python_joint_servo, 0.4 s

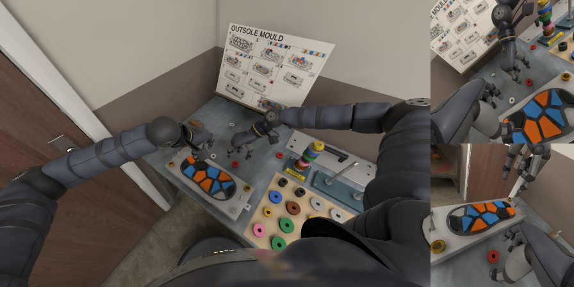R joints 85 60 -113 101 124 -41 -52, 445 -205 73, -20 8 -98, 31 95 2, 41, tips 15 8 124, 15 85 125, 6 44 74, -10 40 65, -21 39 58. L joints 65 23 -74 117 50 -74 36, 437 -55 174, 1 0 -100, -61 79 -1, 33, tips 14 -13 124, 15 -80 126, 6 -43 74, -10 -40 66, -21 -39 59. Torso joints 724. Base. Head -14 52. Camera 123 -19 628, 60 -15 -79, -25 -97 0
right.servo_j([1.475, 1.042, -1.970, 1.756, 2.168, -0.716, -0.908])
right.gripper.move(0.041)
right.move_thumb(0.015, 0.008, 0.124)
right.move_index(0.015, 0.085, 0.125)
right.move_middle(0.006, 0.044, 0.074)
right.move_ring(-0.010, 0.040, 0.065)
right.move_little(-0.021, 0.039, 0.058)
left.servo_j([1.129, 0.409, -1.294, 2.040, 0.865, -1.291, 0.626])
left.gripper.move(0.033)
left.move_thumb(0.014, -0.013, 0.124)
left.move_index(0.015, -0.080, 0.126)
left.move_middle(0.006, -0.043, 0.074)
left.move_ring(-0.010, -0.040, 0.066)
left.move_little(-0.021, -0.039, 0.059)
torso.move(0.724)
base.move(0.000, 0.000, 0.000)
head.move(-0.248, 0.909)

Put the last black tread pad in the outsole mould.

right.servo_j([1.537, 1.077, -2.041, 1.629, 2.145, -0.517, -0.594])
right.move_index(0.015, 0.084, 0.126)
right.move_little(-0.021, 0.039, 0.060)
left.servo_j([1.134, 0.409, -1.290, 2.042, 0.871, -1.294, 0.625])
left.move_thumb(0.015, -0.013, 0.124)
torso.move(0.721)
head.move(-0.247, 0.908)
